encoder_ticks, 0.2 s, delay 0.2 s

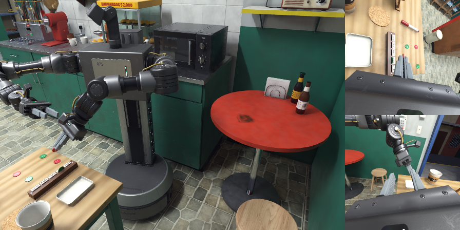R joints 92 61 -105 125 7 6 -119, 508 -119 1023, 34 94 -8, 88 -29 37, 41. L joints 102 18 -97 99 -45 -8 -33, 607 -39 950, 39 -58 -71, -49 -79 37, 1. Torso joints 612. Base. Camera 1211 533 1492, -84 -17 -51, -19 98 -2
3095,2740,850,3475,2122,2113,692,41,3213,2257,940,3172,1540,1953,1677,1,612,0,0,2048

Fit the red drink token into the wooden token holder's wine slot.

3095,2740,850,3475,2122,2113,692,41,3211,2110,869,3076,1476,1767,1721,0,612,0,0,2048
